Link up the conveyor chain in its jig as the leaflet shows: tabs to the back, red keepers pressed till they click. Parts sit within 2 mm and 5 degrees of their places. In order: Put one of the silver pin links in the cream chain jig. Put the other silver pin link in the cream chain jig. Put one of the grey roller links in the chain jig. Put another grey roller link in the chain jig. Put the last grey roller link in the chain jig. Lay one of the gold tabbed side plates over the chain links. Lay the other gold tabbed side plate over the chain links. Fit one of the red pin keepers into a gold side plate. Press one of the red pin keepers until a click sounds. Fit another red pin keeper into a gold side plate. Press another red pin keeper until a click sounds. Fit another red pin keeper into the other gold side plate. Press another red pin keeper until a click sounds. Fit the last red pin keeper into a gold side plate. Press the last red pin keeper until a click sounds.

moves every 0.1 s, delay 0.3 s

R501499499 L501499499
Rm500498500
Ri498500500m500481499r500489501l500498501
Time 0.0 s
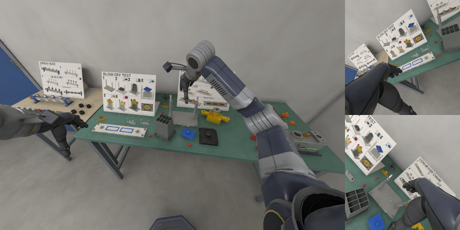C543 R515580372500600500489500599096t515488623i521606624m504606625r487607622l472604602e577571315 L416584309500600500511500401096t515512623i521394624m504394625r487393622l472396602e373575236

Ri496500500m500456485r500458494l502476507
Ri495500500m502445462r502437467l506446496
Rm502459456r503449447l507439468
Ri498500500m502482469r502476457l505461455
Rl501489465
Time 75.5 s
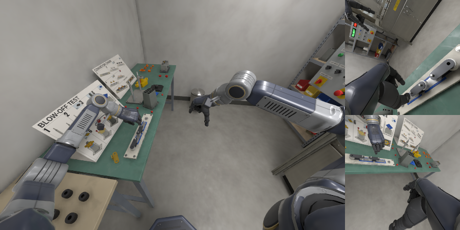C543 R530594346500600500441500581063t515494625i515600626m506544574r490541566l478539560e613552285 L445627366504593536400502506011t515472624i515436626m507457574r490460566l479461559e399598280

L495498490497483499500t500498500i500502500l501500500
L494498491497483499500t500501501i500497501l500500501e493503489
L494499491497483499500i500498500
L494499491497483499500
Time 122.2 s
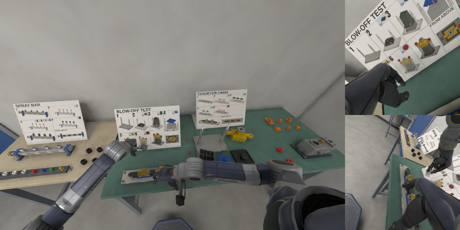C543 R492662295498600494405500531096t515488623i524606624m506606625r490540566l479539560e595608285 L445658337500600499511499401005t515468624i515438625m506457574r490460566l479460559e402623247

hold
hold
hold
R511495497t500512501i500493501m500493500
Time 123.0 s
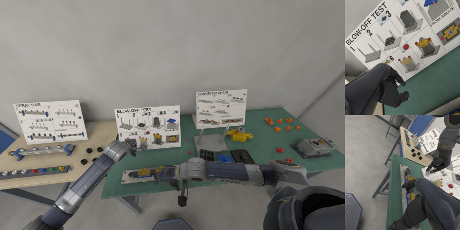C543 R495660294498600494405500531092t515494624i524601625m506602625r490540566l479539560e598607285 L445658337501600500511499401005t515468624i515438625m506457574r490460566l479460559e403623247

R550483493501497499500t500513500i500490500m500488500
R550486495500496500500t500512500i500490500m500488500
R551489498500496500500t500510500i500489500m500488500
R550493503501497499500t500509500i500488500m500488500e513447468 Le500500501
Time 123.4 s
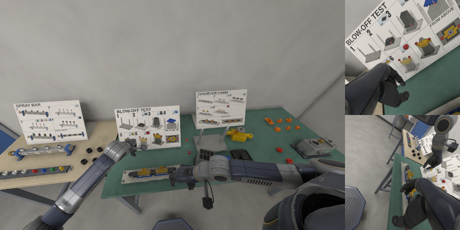C543 R514653292498600496404500526059t515512624i524585626m506586625r490540566l479539560e614589277 L445658337500600500511499401005t515468624i515438625m506457574r490460566l479460559e402623248

R548498506501497499500t500500499i500498500m500499500e512484451 Le500500501
R548503508500496500500t500499500i500497500m501498500
R549506510500496500500t500499500i500498500m500499500
R548511514501496500500t500506499i500494499m500495499r500500499l500500499
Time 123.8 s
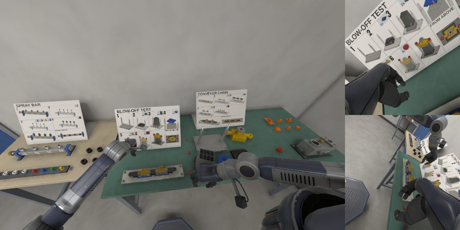C543 R537649292500600497402500522033t515524625i524572626m506572626r490540566l479539560e624561264 L445658337501600500511499401005t515468624i515438625m506457574r490460566l479460559e403623248

R545516518501495500500t500504500m500495500r500500501l500501500e499518487
R542520521501495500500t500503499i500497499m500498499r500499500e499517499
R540523523501496499500t500499500i500499500m500499500r500500501
R539525524501497499500t500501500m500499500
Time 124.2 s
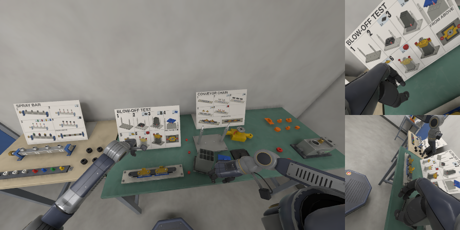C543 R558653298499600498401499516029t515525624i524568625m506570625r490540565l479539559e626566244 L445657337500600500511500401005t515468624i515438625m506457574r490460566l479460559e402623248

R538525524501497499500t500506499i500498499m500496499r500501498l500500498e496522517
R536524522501496499500t501511498i499495499m500494498r500500497e496518520
R532522520501496499500t500499500i500501500m500501500r500500501l500499500e495517521
R525517516t500495501i500503501r500500502e495514518
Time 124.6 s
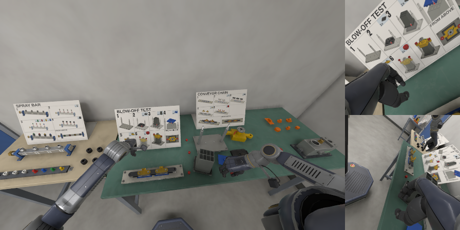C543 R576663309499600499401499511026t515526624i524567625m506567625r490540566l479540560e625576245 L445658337500600500511499401005t515468624i515438625m506457574r490460566l479460559e402623248

R518512512500499499500e496509514
R510507506t500497501m500501501e498504509
hold
hold
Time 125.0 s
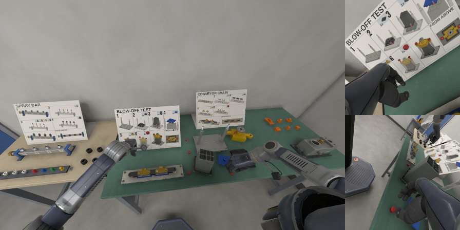C543 R589672317499600500400499506024t515528624i524567625m506567625r490540566l478539559e623583252 L445658337500600500511500401005t515468624i515438625m506457574r490460566l479460559e402623248

hold
hold
hold
hold
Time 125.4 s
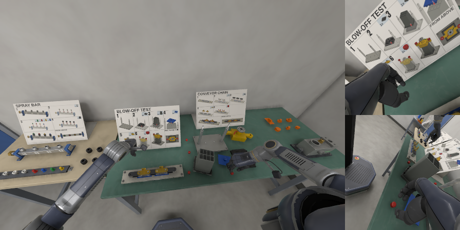C543 R591673318500600500400500506026t515526624i524568625m506567625r490540566l478539559e622584255 L445657337500600500511500401005t515468624i515438625m506457574r490460566l479460559e402623248

R498499500501499500500
hold
R499499499500500500500
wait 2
R499504497
R499510496
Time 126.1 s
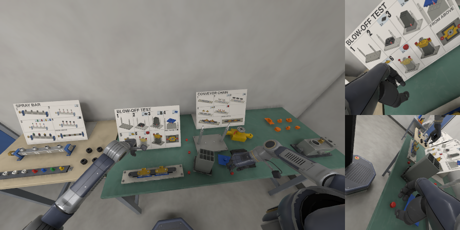C543 R591673318500600500400500505026t515526624i524568625m506567625r490540566l478539559e622584255 L445657337500600500511500401005t515468624i515438625m506457574r490460566l479460559e402623248

R499514496
R499515496
R499512497
R499509498t500504500i500497500m500496500
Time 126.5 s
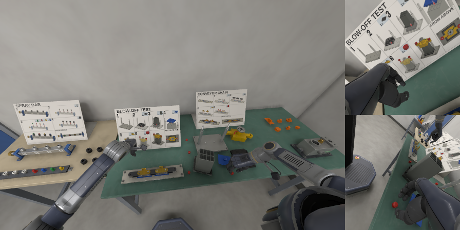C543 R590676318500600500400500505026t515526624i524568625m506567625r490540566l478539559e622585255 L445657337500600500511500401005t515468624i515438625m506457574r490460566l479460559e402623248

R500505499t500505500i500496500m500495500
Rt500505500i500496500m500495500
Rt500504500i500496500m500495500
R499500499t500504500i500496500m500495500
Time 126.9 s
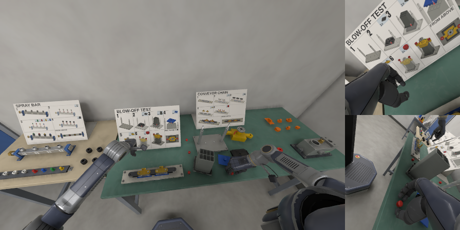C543 R590681317500600500400500505023t515528624i524566625m506565625r490540566l478539559e621589255 L445657337500600500511500401005t515468624i515438625m506457574r490460566l479460559e402623248

Rt500504500i500496500m500495500
Rt500504500i500496500m500494500
Rt499500500i500496500m500499500
Ri500495500m500500499
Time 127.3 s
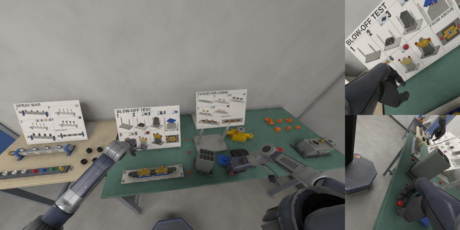C543 R590682317500600500400500505013t515532624i524561625m506559626r490540566l478539559e621590255 L445657337500600500511500401005t515468624i515438625m506457574r490460566l479460559e402623248

Rt500500499i500497500
Rt500507498i500499499m500495498r500500499
Rt501511497i499498498m500493498r500500497l501501498
Rt501513497i499497498
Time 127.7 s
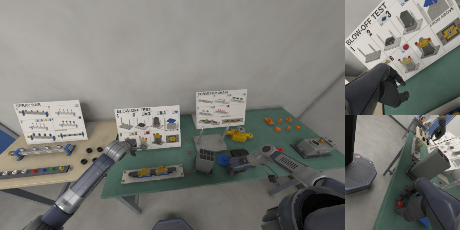C543 R590681317500600500400500505010t515532625i524557626m506558626r490540566l478539559e621590255 L445657337500600500511500401005t515468624i515438625m506457574r490460566l479460559e402623248

R500497499t501511497r500500497l501501497
R499487499t501511497i499496499r500500497e504488499
R498475497i499495499m499493497r500500497l500500498
R489465489500501500500r500500497l500500498
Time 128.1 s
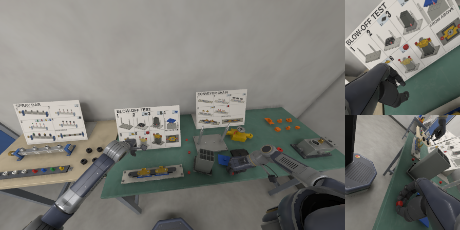C543 R590681317500600500400500505008t516534624i524558625m507557626r490540564l479540558e620590255 L445657337500600500511500401005t515468624i515438625m506457574r490460566l479460559e402623248

R479461480500503500500t500511497i499494498r500500497l500500498e509473475
R472463473500506500500e507472471
R466468470500510500500r500501497l500501498e504475469
R459475473500512500500t500512496l500501498e502479474
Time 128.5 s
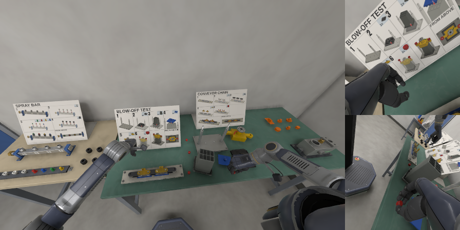C543 R587670314500600500400500507007t516534624i524558625m506556626r490540560l479540555e623583251 L445657337500600499511499401005t515468624i515438625m506457574r490460566l479460559e402623247

R454480478500513501500l500501498e501480486
R450485483500514501500r500501499e501479503
R450490488499514500500e503478521
R457493493500511500500e501480531
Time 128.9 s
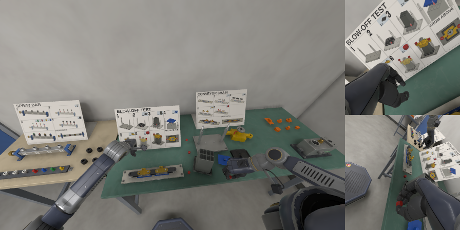C543 R571657303501600500402501522007t515534624i524557625m506556626r490541557l478541552e625572239 L445658337500600500511500401005t515468624i515438625m506457574r490460566l479460559e402623248

R467496496500509500500r499501499l500501499e498477540
R472497496500508501500e496485536
R470497496500507501500e499513517
R465499496500508501500e500552495
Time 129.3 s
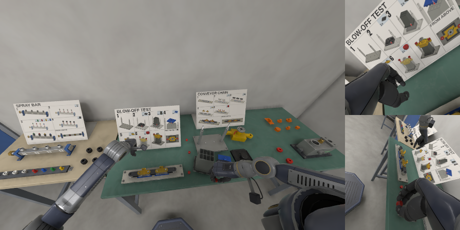C543 R552653298501600500408501539007t515535624i524557625m506556626r490542557l478541551e626561246 L445657337500600499511499401005t515468624i515438625m506457574r490460566l479460559e402623248

R462499499500510500500e496570492
R459499501500511500500e486569506
R452500503501513500500e476569521
R447501506501514500500
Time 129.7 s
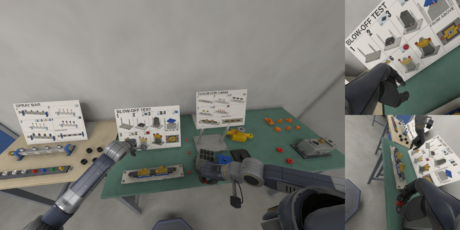C543 R538653297500600499413500550007t515535624i524557625m506556626r490542556l478542551e625568254 L445658337500600500511499401005t515468624i515438625m506457574r490460566l479460559e403623248

R445502508501515500500
R446504509501515499500
R447506512500514499500
R450508516500513500500
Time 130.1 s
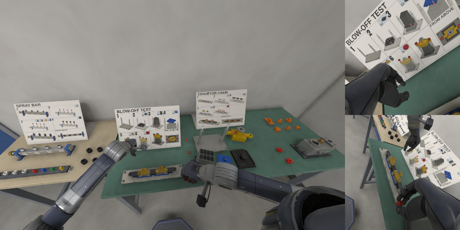C543 R516653299499600499424500566007t515535624i524557625m506556626r490542556l478542551e615600260 L445658337500600499511499401005t515468624i515438625m506457574r490460566l479460559e402623248

R456511520501512500500
R462513523501511500500
R466517524501508500500
R471521524501504500500
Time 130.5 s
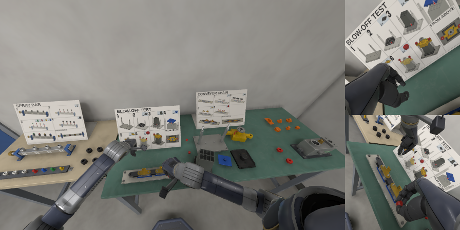C543 R494656306500600499440501580007t515535624i524557625m506556626r490542556l478542551e586626267 L445658337500600500511500401005t515468624i515438625m506457574r490460566l479460559e403623248

R480520518
R489517511
R496509505
R499502501501500501500
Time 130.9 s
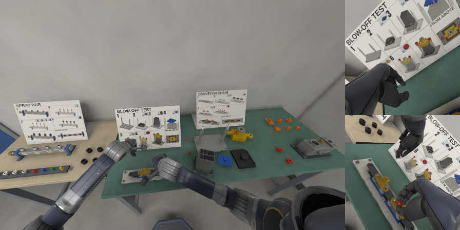C543 R480664316501600498449502586007t515535624i524557625m506556626r490542556l478542551e567633269 L445658337500600500511500401005t515468624i515438625m506457574r490460566l479460559e403623248

hold
hold
R501501500501500501500
R502502499
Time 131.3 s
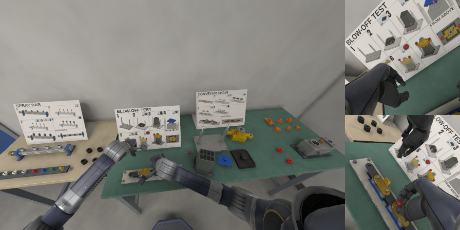C543 R478668318500600499449501586007t515535624i524557625m506556626r490542556l478542551e565633271 L445658337501600500511500401005t515468624i515438625m506457574r490460566l479460559e403623248

R502502498t500511497i498494498m500494498r500501500
R501502499
R501503499
R501503499
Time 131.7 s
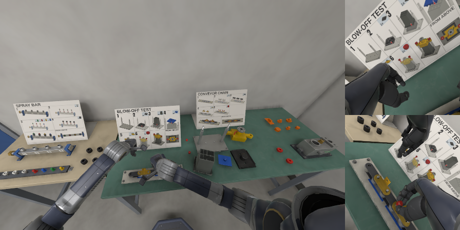C543 R478669317499600500449500586007t515535624i524557625m506556626r490542556l478542551e565633270 L445658337501600500511499401005t515468624i515438625m506457574r490460566l479460559e403623248

hold
hold
hold
hold
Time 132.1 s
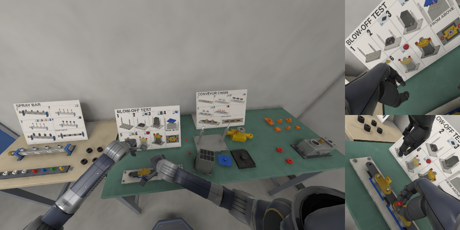C543 R478670317499600500449500586007t515534625i523557625m506556626r490543556l478542551e565633269 L445658337501600500511500401005t515468624i515438625m506457574r490460566l479460559e403623248

hold
R502500499
hold
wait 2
R501501499
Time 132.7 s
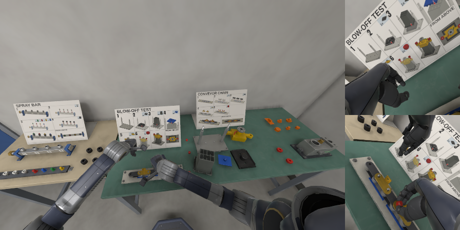C543 R478670317499600500449500586007t515534625i523557625m506556626r490543556l478542551e566633268 L445658337501600500511500401005t515468624i515438625m506457574r490460566l479460559e403623248

R501502499t500509497i499495498m500496497
R501502499t500503499i500498499m500498499
Rt500499500i500501500m500501500
R501501500t500498500i500502500m500502500
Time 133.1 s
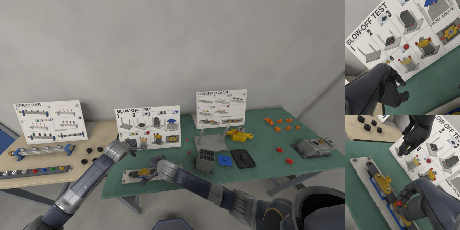C543 R478671317499600500449500586007t515534625i523557625m506556626r490543556l478542551e566634268 L445658337501600500511500401005t515468624i515438625m506457574r490460566l479460559e403623248

Rt500497500i500504500m500504500
R501500499t500496500i500504500m500505500
Rt500496500i500505500m500507500r500498503l500498503
Rt500498500i500503500m500504500r500499503l500499503
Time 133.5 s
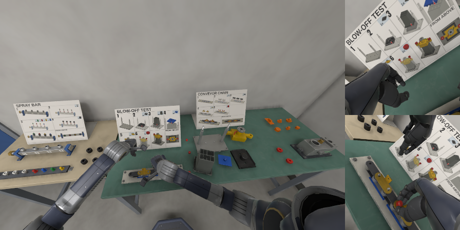C543 R478671318499600500449500586012t515532625i524559625m506558626r490543556l478542551e566634268 L445658337501600500511500401005t515468624i515438625m506457574r490460566l479460559e403623248

Rr500498506l501498506
R500496499t500501500r500499504l501499503
R501491499
R501490499t500506500i500496500m500494499r500499504l501499504
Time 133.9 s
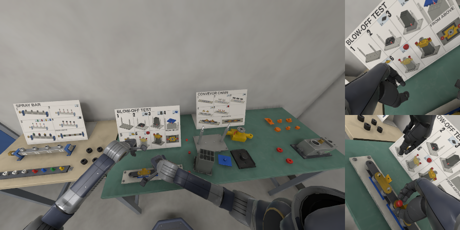C543 R478671317499600500449500586021t515528625i524564625m506564626r490542559l478541553e566634268 L445658337501600500511499401005t515468624i515438625m506457574r490460566l479460559e403623248

R499491498
R498494498t500506500i500496500m500494500r500500503l500500503
Rt500505500i500495500m500495500
R500500499t500505500m500495500
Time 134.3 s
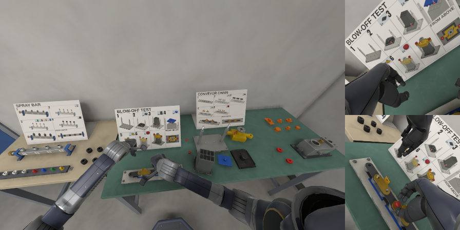C543 R478668317499600500449500586015t515532625i524563625m506561625r490540564l479539558e566633269 L445658337501600500511500401005t515468624i515438625m506457574r490460566l479460559e403623248

R501501499t500505500i500495500m500495500
R501503499t500505500i500495500m500495500
R501505499t500505500i500495500
R501506499t500502500i500497500m500499500
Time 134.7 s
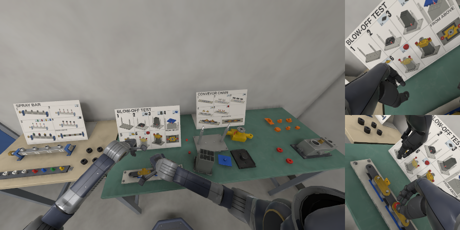C543 R478667317499600500449500586003t515538625i524557625m506555625r490540566l478539560e565633270 L445658337501600500511500401005t515468624i515438625m506457574r490460566l479460559e403623248

R501508498t500506498i499498499m500498499r500500499l501500499
R501510498t500511496i499496498m500496498r500500497l501500497
R501511498
Rt500508497i500498499m500497500r500500497l500500497
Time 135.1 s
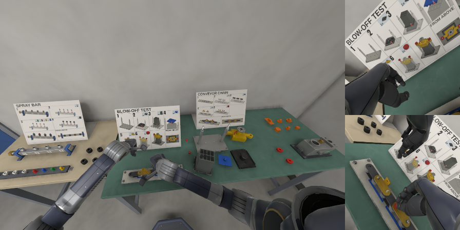C543 R478669318499600501449499586000t516541625i524553626m506551625r490540566l478539560e565633269 L445658337501600500511500401005t515468624i515438625m506457574r490460566l479460559e403623248

R501511499r500500497l500500498
R501508499l500501498
R501502499
R501496498t500506498i499500500m500500501r500501499
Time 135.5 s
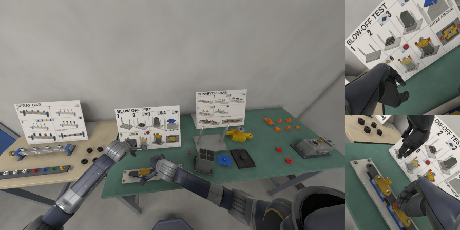C543 R477669318499600501449498586000t515542624i524551625m506550624r490540562l479539556e565634270 L445658338501600500511500401005t515468624i515438625m506457574r490460566l479460559e403623249

R501491498500500500500t500497500i501506501m500507501r500500502l500500502
R501489498t500487500i500511501m500512501r500501504l501498503
Rt500484501i500511501m500516501r500500504l500498503
R501498499t500487500i500510500m500512500r500500502l500499502
